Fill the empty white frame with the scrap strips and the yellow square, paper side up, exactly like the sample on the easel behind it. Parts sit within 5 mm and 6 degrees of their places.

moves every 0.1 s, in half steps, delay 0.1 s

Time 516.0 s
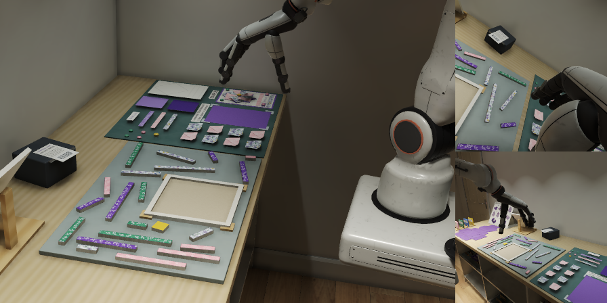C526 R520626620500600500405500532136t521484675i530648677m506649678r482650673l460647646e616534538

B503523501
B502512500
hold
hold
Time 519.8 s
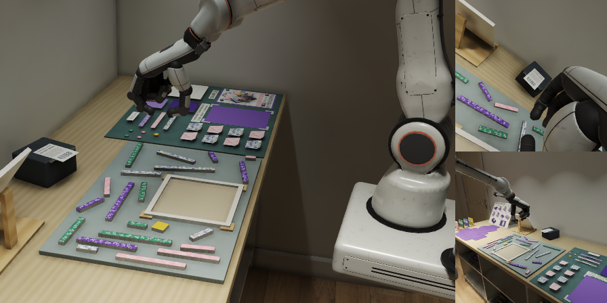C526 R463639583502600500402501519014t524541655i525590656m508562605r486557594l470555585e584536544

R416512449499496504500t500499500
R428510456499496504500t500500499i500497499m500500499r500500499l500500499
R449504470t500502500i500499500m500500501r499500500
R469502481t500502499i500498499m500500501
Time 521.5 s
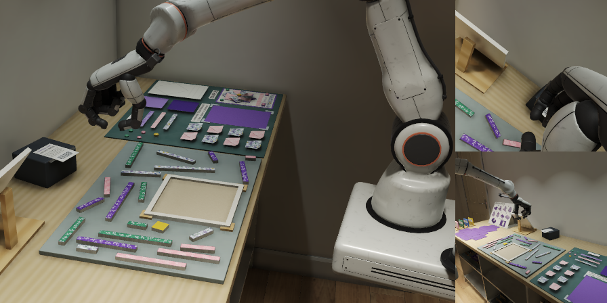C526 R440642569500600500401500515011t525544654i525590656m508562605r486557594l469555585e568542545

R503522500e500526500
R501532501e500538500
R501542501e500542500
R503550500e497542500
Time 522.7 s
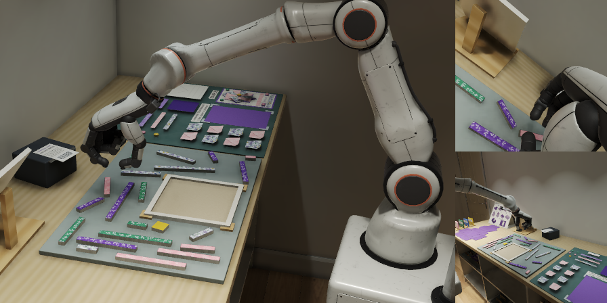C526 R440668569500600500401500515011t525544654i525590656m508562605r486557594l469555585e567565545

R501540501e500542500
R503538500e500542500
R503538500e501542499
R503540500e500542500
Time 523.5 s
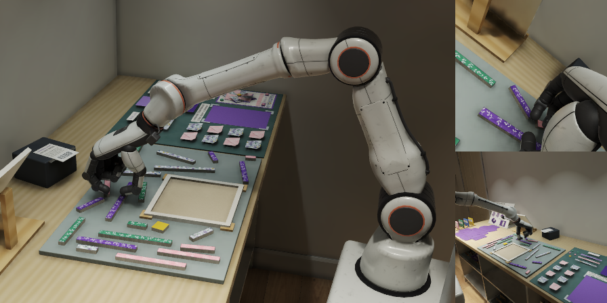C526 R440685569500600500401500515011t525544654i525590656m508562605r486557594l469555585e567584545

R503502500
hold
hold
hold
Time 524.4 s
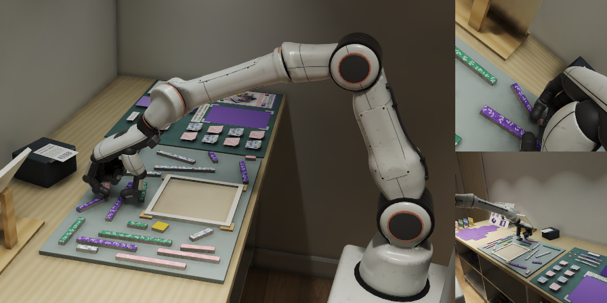C526 R441687569500600500401500515011t525544654i525590656m508562605r486557594l469555585e568587545

R514502500500502500500
R514500500
R513500501
R513502501
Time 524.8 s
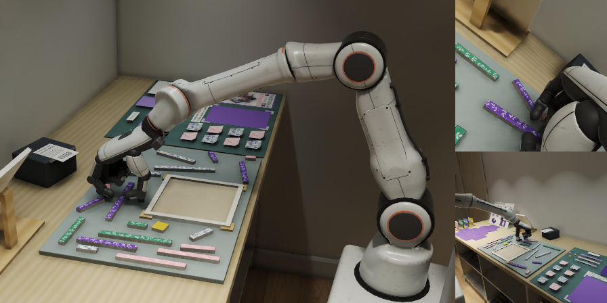C526 R443687569500600500401500516011t525544654i525590656m508562605r486557594l469555585e570586545

R514502500
R514500500
R511500500
R511502500500502500500
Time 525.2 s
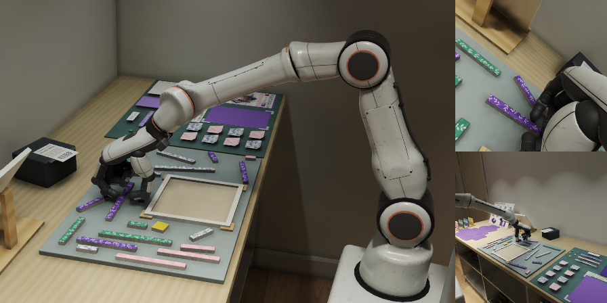C526 R446688569500600500401500516011t525544654i525590656m508562605r486557594l469555585e572585544

R508504500
R503504500
R501506501
R503506500
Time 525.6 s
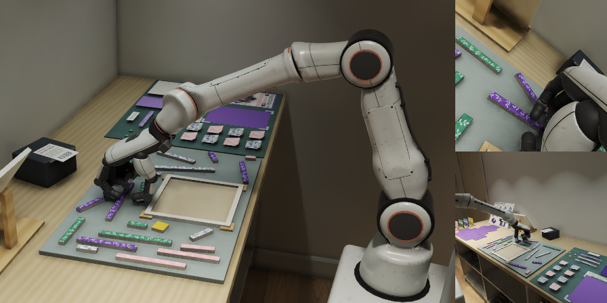C526 R447689569500600500401500517010t525544654i525590656m508562605r486557594l469555585e573585544

R503498500i499500501
hold
Ri499500501
hold
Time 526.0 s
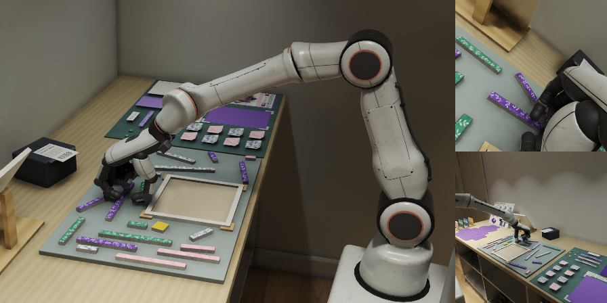C526 R447689569500600500401500517010t525544654i525590656m509562605r486557594l469555585e573585544

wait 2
R503496500500498500500
R500494500
R487494502
R476496499
R482502499
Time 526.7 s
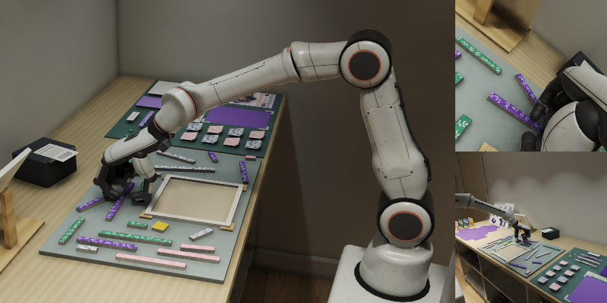C526 R446688569500600500401500516010t525544654i525590657m509562605r486557594l469555585e572585544

R494508500
R501506501
R503502500
hold
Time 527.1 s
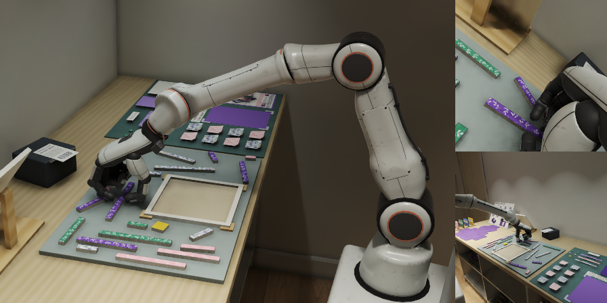C526 R443690569500600500401500516010t525544654i525590657m509562605r486557594l469555585e569586545

hold
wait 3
R501498499
hold
hold
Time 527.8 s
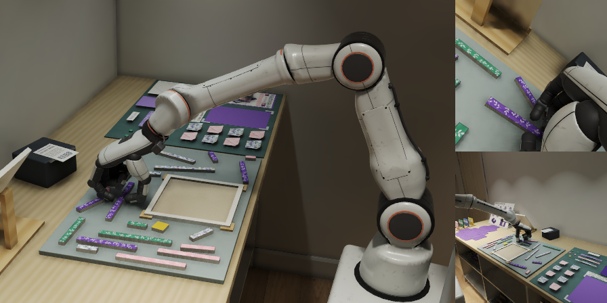C526 R443690569500600500401500516010t525544654i525590657m509562605r486557594l469555585e569586545

hold
Rt500504500i501494499
R501498499
Ri501495500
R501498501t499503500i500495500
Ri500495500
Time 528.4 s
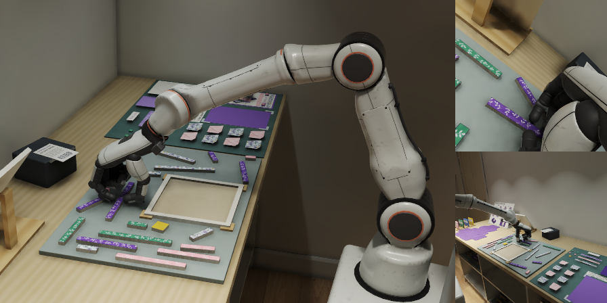C526 R443690569500600500401500516004t525548654i526585656m509561605r486557594l469555585e569586545

Rt500503500i501495500
Rt500503500i500495500
Rt500504500i500495500
Rt500500499i500499499l501500499
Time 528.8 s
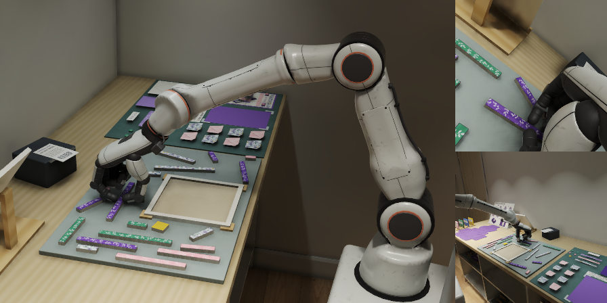C526 R443690569500600500401500516000t524550655i526580657m509561605r486557594l469555585e569586545

R503496500t501502498i501497497m500500498r499500498l501500498
R501492501t501505497i501494496m500500495r500500496l501501496
R501484501r500500496
R504478501500498500500t501507498m500500495r500500496l501501496
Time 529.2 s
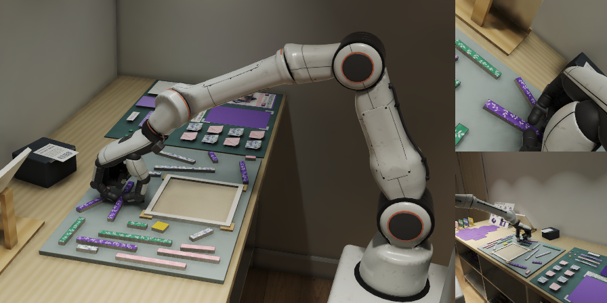C526 R443689569500600500401500516000t524550654i526580656m509562603r486557592l470556583e569586545

R514472497500490500500m500500496r500500496l501501496
R523470494500478500500t501507497m500500496r500500496
R535476489500466500500m500500496r500501496l500501497
R544482489499458499500m500500496r500501496l500501497
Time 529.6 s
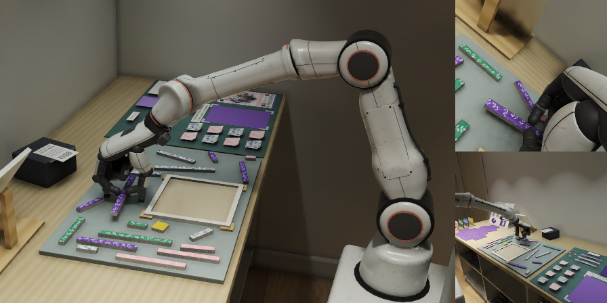C526 R445684568500600501400500508000t524550655i526580657m509562597r486557587l470557578e573585545

R551484488499452499500m500500496r499501496l500501497
R552486486497448500500m500500496r499501496l500501497
R555490483496444499500
R559492485497440497500m500502498r500502498l500501498
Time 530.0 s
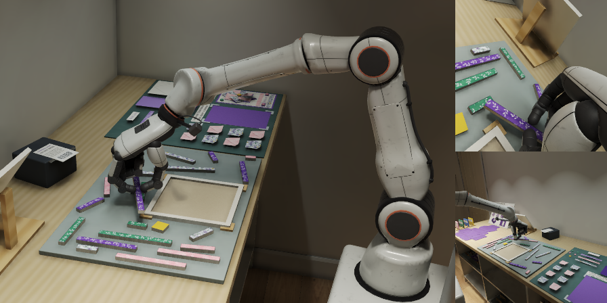C526 R455681566499600501404500474000t524550655i526580657m509562592r486558582l470558574e578583545

R562496485497440497500
R563500483497438497500
R565504482497436497500m500501499r499502499
R565508482497436497500
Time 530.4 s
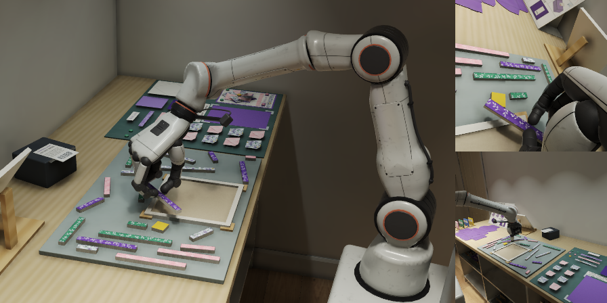C526 R468680562499600501425500434001t524550655i526580657m509563590r486560580l469559572e579583547

R562510485499438496500
R558512486497444494500
R548514488497454494500
R534518491499466496500
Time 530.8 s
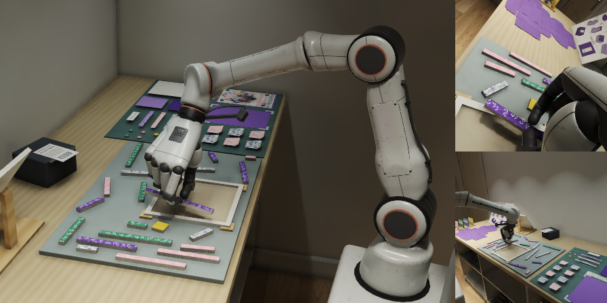C526 R481682558498600501462500407001t524550655i526580657m509564589r485561579l469560572e578583549

R523516494499478496500
hold
hold
R503500500500500497500
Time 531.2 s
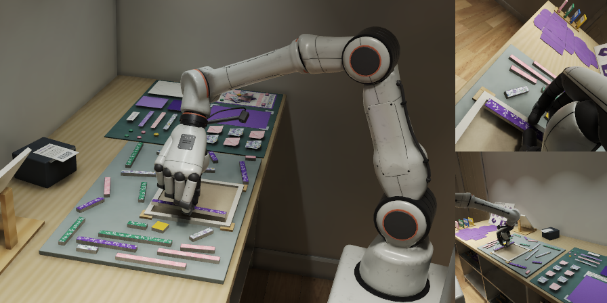C526 R486685557499600500479500402001t524550655i526580657m509564589r485561579l469560572e576584549

hold
R503502500
R500506500500496503500
R501510499500494506500
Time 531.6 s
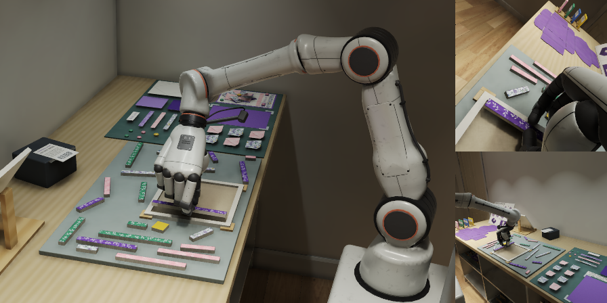C526 R486685557500600500479500402001t524550655i526580657m509564589r485561579l469560572e575584550

R503510500502496507500
R504508501
R504502499
R506500497
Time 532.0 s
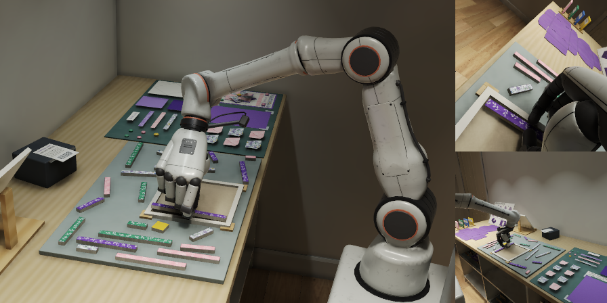C526 R486688557496600501482500402001t524550655i526580657m509564589r485561579l469560572e576584549

R506502497500500497500
R501504499500500494500
R499502496500500494500
R498500493499500496500
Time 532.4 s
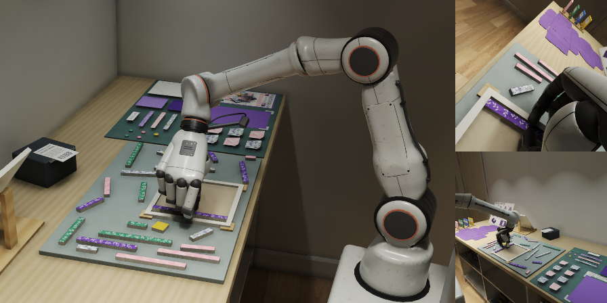C526 R486688556498600501482500402001t524550655i526580657m509564589r485561579l469560572e575584550

R501498490
R501498490
hold
hold
